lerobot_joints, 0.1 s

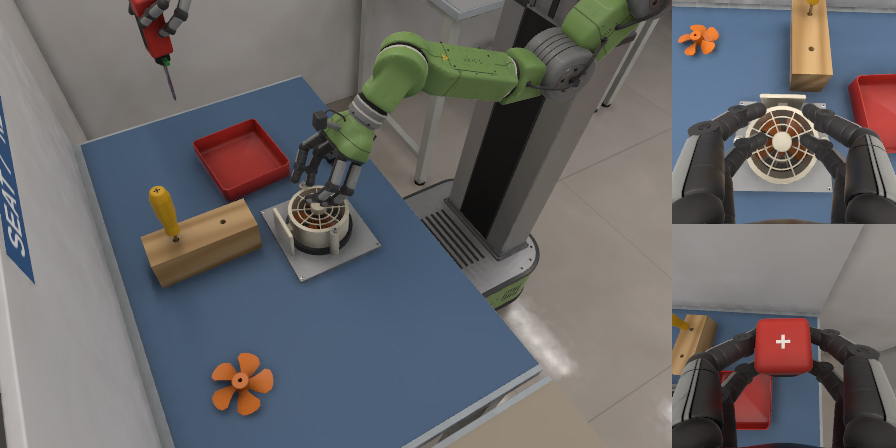R joints 4 9 54 62 35 -96 111, 721 -214 296, 70 6 -71, 9 -100 0, 35, tips 18 -26 146, 18 25 146, -18 25 146, -18 -26 146. L joints -10 -21 47 83 17 -82 123, 585 140 125, 64 0 -77, 0 -100 0, 36, tips 18 26 147, 18 -26 146, -18 -26 146, -18 26 146. Torso joints 762. Base. Camera 819 655 747, -30 -54 -79, -88 48 1
{"right_j1.pos": 3.9, "right_j2.pos": 8.5, "right_j3.pos": 53.7, "right_j4.pos": 61.9, "right_j5.pos": 35.3, "right_j6.pos": -95.7, "right_j7.pos": 111.1, "right_grip.pos": 28, "right_thumb_x.pos": 18.4, "right_thumb_y.pos": -25.6, "right_thumb_z.pos": 145.7, "right_index_x.pos": 18.4, "right_index_y.pos": 25.4, "right_index_z.pos": 145.6, "right_middle_x.pos": -18.4, "right_middle_y.pos": 25.2, "right_middle_z.pos": 145.6, "right_ring_x.pos": -18.4, "right_ring_y.pos": -25.9, "right_ring_z.pos": 145.8, "left_j1.pos": -9.5, "left_j2.pos": -21.3, "left_j3.pos": 47.1, "left_j4.pos": 82.8, "left_j5.pos": 16.9, "left_j6.pos": -81.8, "left_j7.pos": 123.1, "left_grip.pos": 29, "left_thumb_x.pos": 18.4, "left_thumb_y.pos": 25.9, "left_thumb_z.pos": 146.5, "left_index_x.pos": 18.4, "left_index_y.pos": -26.1, "left_index_z.pos": 146.2, "left_middle_x.pos": -18.4, "left_middle_y.pos": -26.1, "left_middle_z.pos": 146.2, "left_ring_x.pos": -18.4, "left_ring_y.pos": 26.2, "left_ring_z.pos": 146.1, "t1.pos": 762.2, "forward.pos": 0.0, "left.pos": 0.0, "turn_left.pos": 0.0}

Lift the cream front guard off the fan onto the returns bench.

{"right_j1.pos": 4.4, "right_j2.pos": 9.3, "right_j3.pos": 53.5, "right_j4.pos": 61.1, "right_j5.pos": 35.2, "right_j6.pos": -95.4, "right_j7.pos": 111.0, "right_grip.pos": 16, "right_thumb_x.pos": 18.4, "right_thumb_y.pos": 3.1, "right_thumb_z.pos": 132.5, "right_index_x.pos": 19.4, "right_index_y.pos": -16.6, "right_index_z.pos": 122.6, "right_middle_x.pos": -17.4, "right_middle_y.pos": -15.8, "right_middle_z.pos": 124.5, "right_ring_x.pos": -17.4, "right_ring_y.pos": 15.2, "right_ring_z.pos": 125.7, "left_j1.pos": -9.5, "left_j2.pos": -21.4, "left_j3.pos": 47.2, "left_j4.pos": 82.8, "left_j5.pos": 16.9, "left_j6.pos": -81.7, "left_j7.pos": 123.0, "left_grip.pos": 29, "left_thumb_x.pos": 18.4, "left_thumb_y.pos": 26.2, "left_thumb_z.pos": 147.0, "left_index_x.pos": 18.4, "left_index_y.pos": -26.5, "left_index_z.pos": 146.3, "left_middle_x.pos": -18.4, "left_middle_y.pos": -26.5, "left_middle_z.pos": 146.3, "left_ring_x.pos": -18.4, "left_ring_y.pos": 26.5, "left_ring_z.pos": 146.2, "t1.pos": 762.3, "forward.pos": -0.1, "left.pos": 0.1, "turn_left.pos": 0.0}
